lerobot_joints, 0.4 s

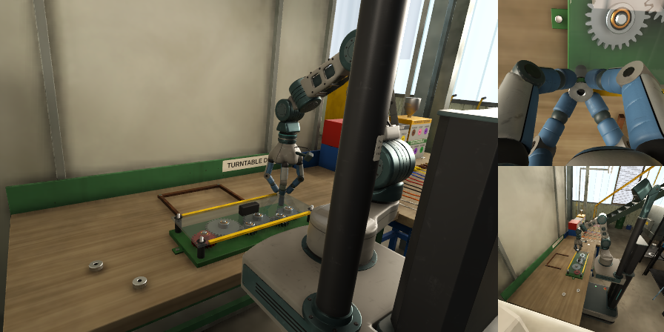R joints 78 -80 12 121 0 48 -46, 417 -152 76, -1 0 -100, 67 75 0, 21, tips 0 -20 157, 20 0 157, 0 20 157, -20 0 157. Torso joints 584. Base. Camera -290 505 443, 77 -56 -30, -57 -82 6
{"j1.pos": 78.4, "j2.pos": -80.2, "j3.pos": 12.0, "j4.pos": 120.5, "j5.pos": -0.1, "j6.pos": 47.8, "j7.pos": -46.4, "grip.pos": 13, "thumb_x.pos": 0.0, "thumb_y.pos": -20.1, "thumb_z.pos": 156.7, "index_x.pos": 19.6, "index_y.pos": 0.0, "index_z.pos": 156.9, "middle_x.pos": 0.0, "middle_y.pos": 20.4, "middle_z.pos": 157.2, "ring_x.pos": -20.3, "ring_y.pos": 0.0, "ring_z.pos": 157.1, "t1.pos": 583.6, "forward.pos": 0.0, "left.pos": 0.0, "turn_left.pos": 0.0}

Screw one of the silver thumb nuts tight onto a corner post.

{"j1.pos": 77.1, "j2.pos": -79.2, "j3.pos": 11.2, "j4.pos": 121.5, "j5.pos": 0.6, "j6.pos": 47.3, "j7.pos": 6.1, "grip.pos": 4, "thumb_x.pos": 0.0, "thumb_y.pos": -5.7, "thumb_z.pos": 149.8, "index_x.pos": -1.8, "index_y.pos": 0.0, "index_z.pos": 145.6, "middle_x.pos": 0.0, "middle_y.pos": -2.5, "middle_z.pos": 145.1, "ring_x.pos": 2.5, "ring_y.pos": 0.0, "ring_z.pos": 144.9, "t1.pos": 583.6, "forward.pos": 0.0, "left.pos": 0.0, "turn_left.pos": 0.0}
